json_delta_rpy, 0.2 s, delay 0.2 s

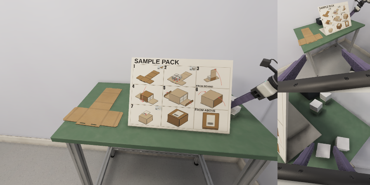R 488 -631 68, 56 13 -82, 23 -97 0, 68. L 352 244 222, 49 -70 -52, -79 -61 6, 128. Base. Head -20 29. Camera 155 -31 415, 82 -30 -49, -35 -94 0

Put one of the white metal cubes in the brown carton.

{"right": {"position": {"x": 0.0, "y": 0.1, "z": -10.9}, "grip": 0.50}}
